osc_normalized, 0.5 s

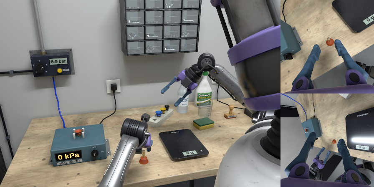R 455 -479 239, 61 24 -76, -75 -15 -64, 65. L 472 -260 104, 29 -62 -73, -91 -42 0, 44. Camera 74 360 608, 50 -78 -36, -84 -54 -2

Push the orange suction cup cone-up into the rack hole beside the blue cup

[0.000, 0.000, 0.000, 0.000, 0.000, 0.000, -0.30, 0.034, -0.133, -0.073, 0.067, 0.029, 0.068, 0.13]
